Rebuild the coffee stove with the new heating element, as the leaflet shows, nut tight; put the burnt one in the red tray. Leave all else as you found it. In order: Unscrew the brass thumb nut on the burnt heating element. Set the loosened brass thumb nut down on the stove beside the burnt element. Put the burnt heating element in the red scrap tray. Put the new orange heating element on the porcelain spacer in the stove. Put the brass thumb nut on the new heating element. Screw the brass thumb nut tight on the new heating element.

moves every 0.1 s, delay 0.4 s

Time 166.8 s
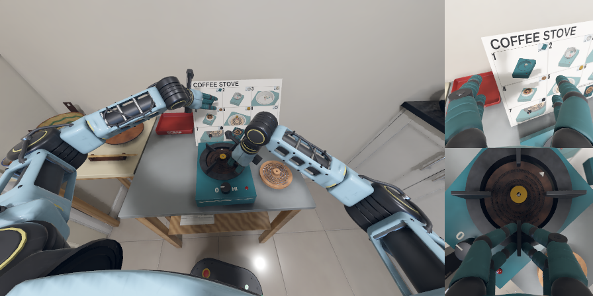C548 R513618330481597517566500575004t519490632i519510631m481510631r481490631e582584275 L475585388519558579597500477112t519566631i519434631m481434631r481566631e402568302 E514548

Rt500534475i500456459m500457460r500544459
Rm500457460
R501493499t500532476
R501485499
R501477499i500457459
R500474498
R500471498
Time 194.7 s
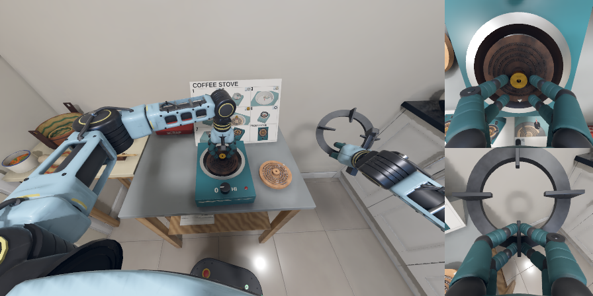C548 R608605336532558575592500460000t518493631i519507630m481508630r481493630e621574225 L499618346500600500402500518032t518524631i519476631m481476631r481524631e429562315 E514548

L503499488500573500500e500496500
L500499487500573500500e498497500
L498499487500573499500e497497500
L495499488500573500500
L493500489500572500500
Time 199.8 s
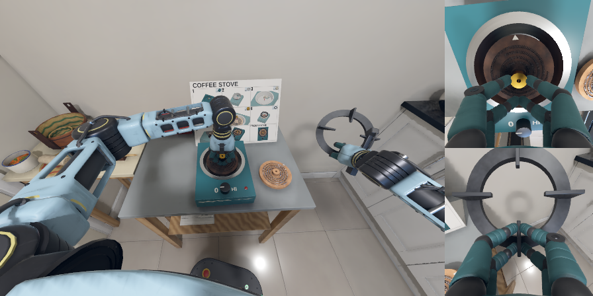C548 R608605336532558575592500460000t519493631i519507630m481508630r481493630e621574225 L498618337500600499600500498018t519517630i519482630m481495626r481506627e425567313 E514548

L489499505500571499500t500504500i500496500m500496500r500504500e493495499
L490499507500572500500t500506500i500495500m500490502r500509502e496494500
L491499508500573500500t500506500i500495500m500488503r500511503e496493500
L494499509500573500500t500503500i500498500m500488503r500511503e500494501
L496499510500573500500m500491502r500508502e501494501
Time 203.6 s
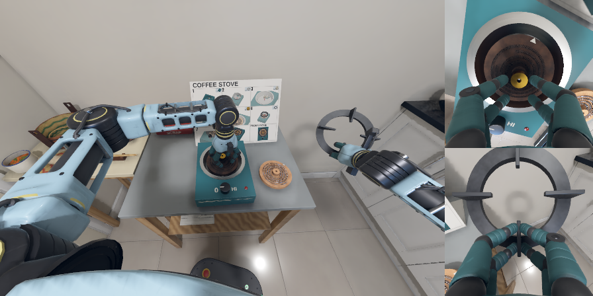C548 R608605336532558575592500460000t519493631i519507630m481508630r481493630e622574225 L500618337500600500590500543032t518524631i519476631m481477631r481524631e427560314 E514548

Lt500498500i500504500r500495500
Lt500501500i500499500m500505500r500495500
Lm500505500r500495500
Lm500505500r500495500
Lm500505500r500495500
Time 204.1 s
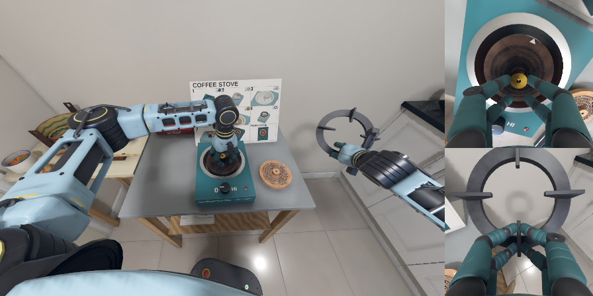C548 R608605336532558575592500460000t519493631i519507630m481508630r481493630e621574225 L501618338500600500590500543021t518518631i519481631m481484631r481516631e427560314 E514548

Lm500505500r500495500
Lm500505500r500495500
Lt500499500i500502500m500501500r500498500
Lt500495499i500507498m500505497r500494497
Lt500496500i500504500m500503500r500497499
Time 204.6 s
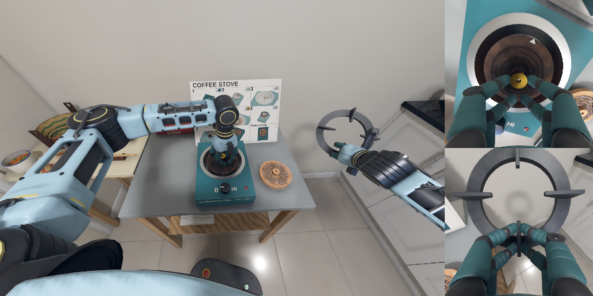C548 R608605336532558575592500460000t519493631i519507630m481508630r481493630e621574225 L501618338500600500590500543024t518520631i519480631m481491631r481509631e427560314 E514548

Lt500499500i500502500m500503499r500497499
L499499499500497500500t500496499i500507498m500508497r500492497
L500499499500491500500t500493497i500512496m500512494r500487494
L501500501500476500500t500492497i500513495m500513493r500486493
L504499504500456500500t500491497i500513495m500514493r500486493
L505499506500439500500e510500502
L505499509500429500500e510499502
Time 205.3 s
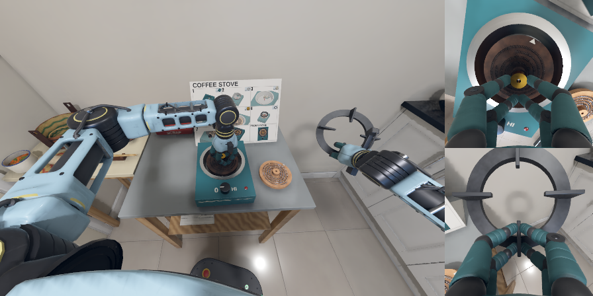C548 R608605336532558575592500460000t519493631i519507630m481508630r481493630e621574225 L501618338500600500589500545020t518518631i519481631m481494631r481506631e427560315 E514548

L503499510500426500500
L500499511500424500500
L498499511500424500500
L496499511501424500500
L493499510501424500500e500500500
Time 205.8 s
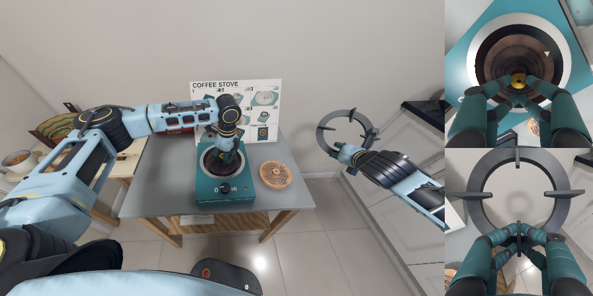C548 R608605336532558575592500460000t519493631i519507630m481508630r481493630e621574225 L503618340500600499539501592019t518517631i519482631m481494631r481505631e430561315 E514548

L491499508500424500500e499500500
L489499506500425500500e495500499
L488499504500425500500e495503499
L487499502500425500500e491501498
L487499499500424500500
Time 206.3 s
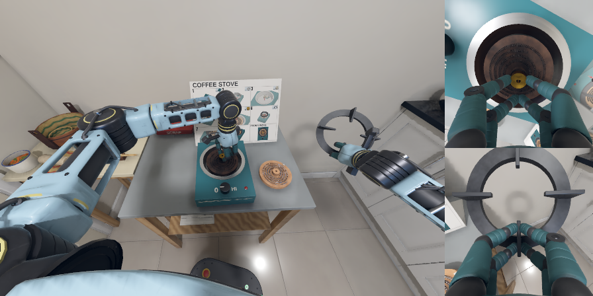C548 R608605336532558575592500460000t519493631i519507630m481508630r481493630e621574225 L502618345500600500437500578019t518517631i519482631m481494631r481505631e430562315 E514548

L487499497500424500500
L488499495500424500500
L489499492500424500500
L491499490500424500500e490502497
L493499489499424500500e493501498
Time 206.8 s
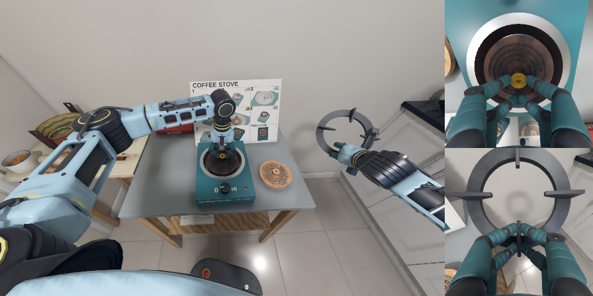C548 R608605336532558575592500460000t519493631i519507630m481508630r481493630e621574225 L498618346500600500402500482019t518517631i519482631m481494631r481505631e427563314 E514548

L495499488499424500500
L498499488500424500500
L500499488500424500500
L503500488500424500500e499504499
L505500489500424500500
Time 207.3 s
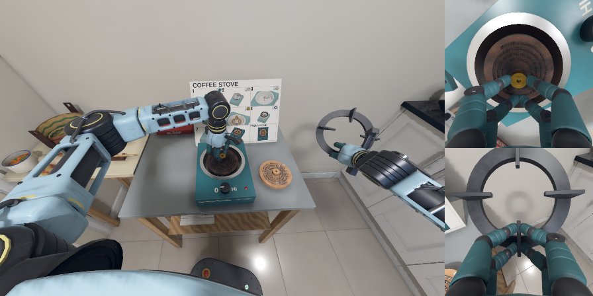C548 R608605336532558575592500460000t519493631i519507630m481508630r481493630e622574225 L494618343500600500469500405019t518517631i519482631m481494631r481505631e423564313 E514548

L505499491500437500500
L503498495500460500500
L501496497
L499496498
L498496499
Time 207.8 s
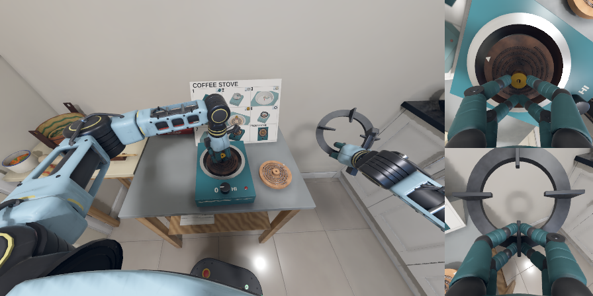C548 R608605336532558575592500460000t519493631i519507630m481508630r481493630e621574225 L495618339500600500569500428019t518517631i519482631m481494631r481505631e423566313 E514548

L498497499
hold
hold
hold
L499494499
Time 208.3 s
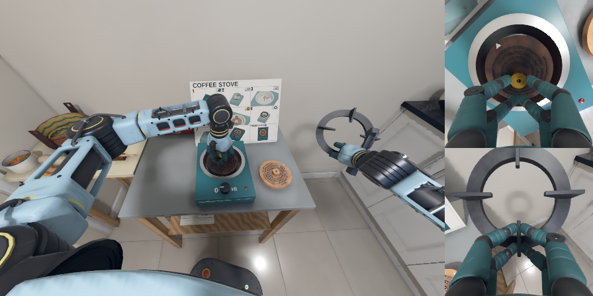C548 R608605336532558575592500460000t519493631i519507630m481508630r481493630e622574225 L496617338500600500585500447019t518517631i519482631m481494631r481505631e423566313 E514548

L498489497
L493483489
L486481478
L477485462
L469492450e463497486
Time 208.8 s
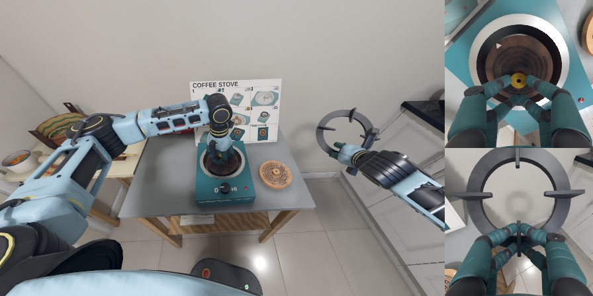C548 R608605336532558575592500460000t519493631i519507630m481508630r481493630e621574225 L496616338500600500585500447019t518517631i519482631m481494631r481505631e423565313 E514548

R498498498501501499500 L464497441e460498482
L463502439e459499479
L468513446e464504479
L474525457e472509481
L484532473e483511487
